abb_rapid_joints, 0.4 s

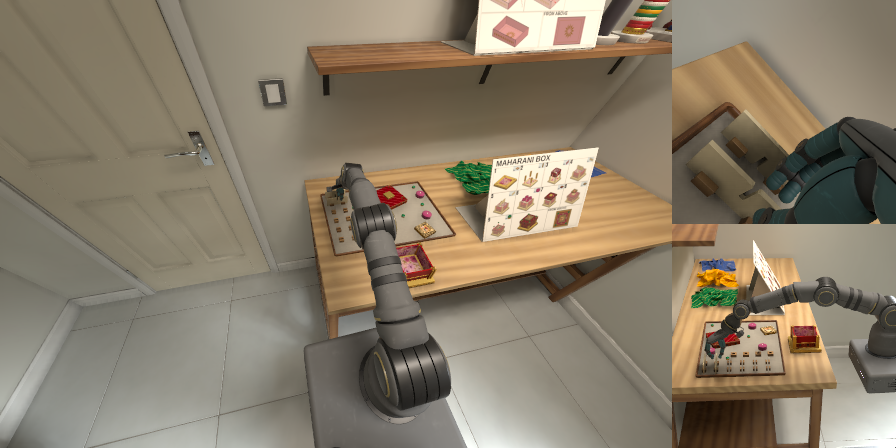R joints 1 64 -11 48 19 33 -13, 714 -41 51, 0 0 -100, 100 -3 0, 15, tips 12 26 105, 17 54 105, 3 54 105. Torso joints 510. Base. Camera 17 141 681, 65 -15 -75, -23 -97 0
MoveAbsJ [0.7,63.8,-10.6,47.7,18.8,32.8,-13.3], vmax, fine, tool0;
g_MoveTo 15.3;
Set_thumb [12.4,25.8,104.6];
Set_index [17.4,53.8,105.2];
Set_middle [3.3,53.5,104.8];
Set_torso [510.5];
Set_base [0.0,0.0,0.0];

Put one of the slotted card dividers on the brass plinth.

MoveAbsJ [0.3,64.6,-11.2,47.9,18.5,31.8,-12.5], vmax, fine, tool0;
g_MoveTo 2.5;
Set_thumb [12.4,33.1,104.6];
Set_index [17.4,46.8,105.2];
Set_middle [3.3,47.4,104.9];
Set_base [0.0,-0.1,0.0];
